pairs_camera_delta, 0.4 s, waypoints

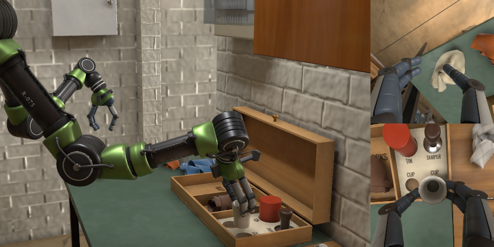R 140 206 1229, 29 90 33, 35 22 -91, 43, tips 0 -30 145, 12 31 146, -12 29 146. L -323 12 1923, 0 97 23, 97 5 -22, 43, tips 0 30 146, 12 -29 146, -12 -29 147. Base. Camera 586, 0 -97 -23

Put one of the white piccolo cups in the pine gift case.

R: position x=+6 y=+20 z=-1 rotation rx=-0.3 ry=+0.1 rz=-0.2 grip=-15 thumb thumb_x=+0 thumb_y=+13 thumb_z=-3 index index_x=+0 index_y=-12 index_z=-2 middle middle_x=+0 middle_y=-10 middle_z=-2 | L: position x=+0 y=+0 z=+0 rotation rx=-0.1 ry=+0.0 rz=+0.0 grip=-1 thumb thumb_x=+0 thumb_y=+1 thumb_z=+0 index index_x=+0 index_y=+0 index_z=+0 | base forward=+0 left=+0 turn_left=+0.0
